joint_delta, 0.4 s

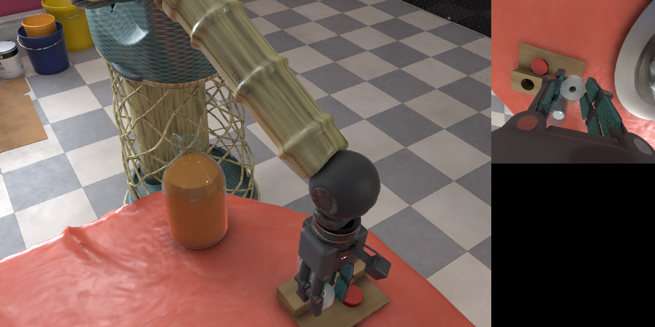R joints 119 5 17 65 -21 -58 14, 952 -158 111, 0 0 -100, 3 -100 0, 38. Torso joints 544. Base. Camera 1236 -464 723, -65 38 -65, 50 86 0

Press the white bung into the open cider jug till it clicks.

R596524503588495481512490
